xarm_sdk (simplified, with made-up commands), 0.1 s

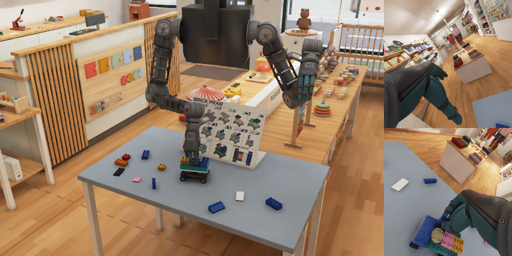R 426 10 121, -20 3 -98, 98 3 -20, 10, tips 16 32 124, 24 57 126, 5 57 125, -10 43 55. L 449 437 466, 34 -1 -94, -94 0 -34, 96, tips 15 12 123, 21 -106 124, 4 -106 125, -13 -107 122. Base. Camera 1817 449 959, -86 -28 -42, -30 95 -2
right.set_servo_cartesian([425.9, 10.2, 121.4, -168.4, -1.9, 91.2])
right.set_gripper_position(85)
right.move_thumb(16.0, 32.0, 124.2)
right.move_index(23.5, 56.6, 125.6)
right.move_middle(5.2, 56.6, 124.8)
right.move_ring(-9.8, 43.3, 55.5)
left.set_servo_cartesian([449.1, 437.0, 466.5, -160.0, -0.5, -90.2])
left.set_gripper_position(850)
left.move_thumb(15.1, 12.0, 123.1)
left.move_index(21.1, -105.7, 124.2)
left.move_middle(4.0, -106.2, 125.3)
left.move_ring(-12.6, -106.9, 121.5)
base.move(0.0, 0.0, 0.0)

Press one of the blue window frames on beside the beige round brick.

right.set_servo_cartesian([422.4, 9.2, 120.4, -168.4, -1.9, 91.2])
right.set_gripper_position(0)
right.move_thumb(20.3, 60.2, 113.1)
right.move_index(20.7, 41.9, 119.5)
right.move_middle(5.7, 43.9, 118.1)
right.move_ring(-9.8, 43.4, 55.5)
left.set_servo_cartesian([448.9, 437.0, 466.5, -160.0, -0.5, -90.2])
